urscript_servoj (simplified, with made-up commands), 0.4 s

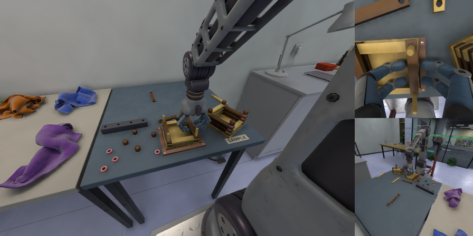R joints 4 -2 134 0 49 94, 652 -21 28, 0 0 -100, -13 -99 0, 29, tips 18 -23 130, 18 22 130, -18 23 130, -18 -23 131. Torso joints 192. Base. Head -20 39. Camera 330 161 375, 73 -27 -63, -34 -94 0
servoj([0.0659, -0.0365, 2.3304, 0.0055, 0.8468, 1.6341])
rq_move(197)
set_thumb([0.018, -0.023, 0.130])
set_index([0.018, 0.022, 0.130])
set_middle([-0.018, 0.023, 0.130])
set_ring([-0.018, -0.023, 0.131])
set_torso([0.192])
set_base([0.000, 0.000, 0.0000])
set_head([-0.3500, 0.6789])

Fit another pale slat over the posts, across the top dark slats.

servoj([0.0705, -0.0910, 2.2611, 0.0050, 0.9702, 1.6303])
rq_move(173)
set_thumb([0.018, -0.028, 0.131])
set_index([0.018, 0.029, 0.130])
set_middle([-0.018, 0.028, 0.130])
set_ring([-0.018, -0.028, 0.131])
